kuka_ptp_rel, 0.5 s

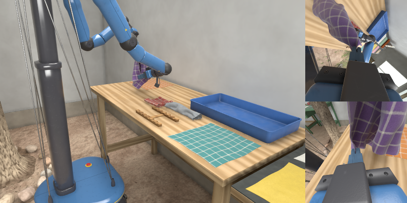R joints -3 24 40 63 -96 -122, 453 4 136, -34 87 -36, 93 37 2, 2. L joints 3 8 117 44 -110 48, 479 88 336, 13 -65 -75, 44 -63 63, 2. Torso joints 843. Base. Camera -301 -1316 478, 52 79 -32, 84 -54 1

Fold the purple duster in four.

R: PTP_REL {A1 -0.16, A2 -4.66, A3 15.77, A4 -3.17, A5 -1.21, A6 6.64}
R: GRIP(0.0)
L: PTP_REL {A1 1.60, A2 -3.17, A3 4.02, A4 -1.21, A5 1.57, A6 8.51}
L: GRIP(0.0)
